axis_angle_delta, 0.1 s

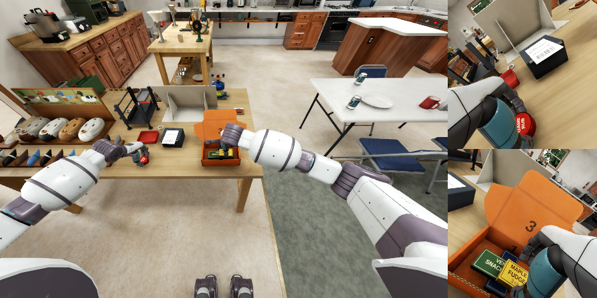R 660 -12 890, 0 0 -100, 100 2 0, 53, tips 21 21 153, 30 94 154, 6 94 154. L 638 472 823, 1 1 -100, -100 0 -1, 45, tips 21 -23 153, 30 -89 155, 5 -89 155. Base. Head 0 50. Camera 119 0 1534, 64 0 -77, 0 -100 0

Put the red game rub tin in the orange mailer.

right position: -1.5 -1.6 3.4; rotation: 0.00 -0.32 0.95 1.6; gripper: 5.3; thumb: 0.0 0.0 0.0; index: 0.0 0.0 0.0; middle: 0.0 0.0 0.0
left position: 0.0 0.0 0.0; gripper: 3.0; thumb: 0.1 -1.2 -0.2; index: -0.1 0.7 -0.1; middle: 0.0 0.6 -0.2
base: 0.0 0.0 0.0
